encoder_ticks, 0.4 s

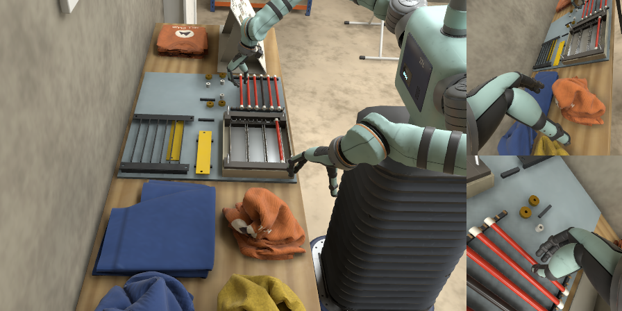R joints 86 72 -110 86 104 -44 45, 516 -378 57, -34 1 -94, 94 -1 -34, 13, tips 13 27 104, 20 53 105, 6 52 105. L joints 79 114 -77 127 126 -48 -1, 392 332 261, 0 0 -100, -77 64 0, 81, tips 13 10 103, 18 -89 104, 3 -90 105. Torso joints 266. Base. Camera 600 1022 927, -4 -75 -66, -100 1 5
3024,2871,797,3022,3230,1543,2558,13,13,27,104,20,53,105,6,52,105,2951,3339,1177,3491,3479,1497,2032,81,13,10,103,18,-89,104,3,-90,105,266,0,0,2048

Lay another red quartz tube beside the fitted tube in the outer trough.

3013,2858,797,3010,3224,1548,2554,13,13,27,105,20,53,105,5,53,105,2951,3339,1177,3490,3479,1497,2032,81,13,10,103,18,-89,104,3,-90,105,266,0,0,2048
